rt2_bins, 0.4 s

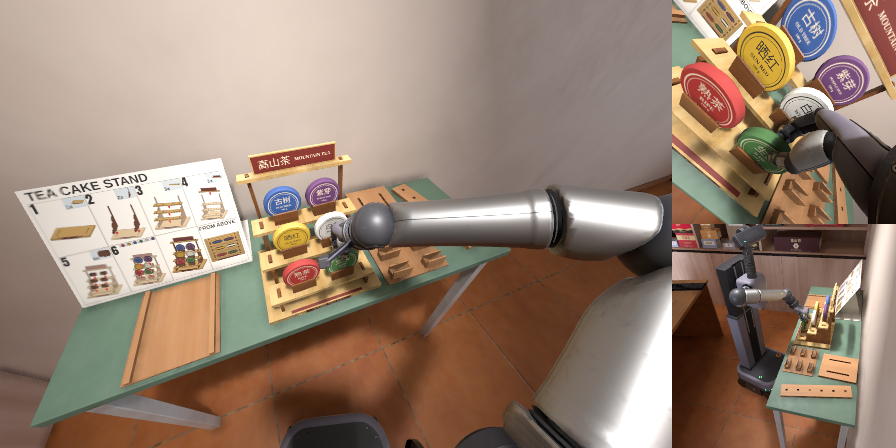R 453 -49 139, 0 0 -100, 96 28 0, 13, tips 12 27 104, 20 52 105, 5 53 105, -8 36 47. Base. Head -5 45. Camera 131 -8 558, 70 -6 -71, -9 -100 0

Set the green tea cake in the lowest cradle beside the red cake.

0 127 127 150 128 128 128 186 128 120 129 129 135 129 128 134 129 128 128 128 128 128 128 128 128
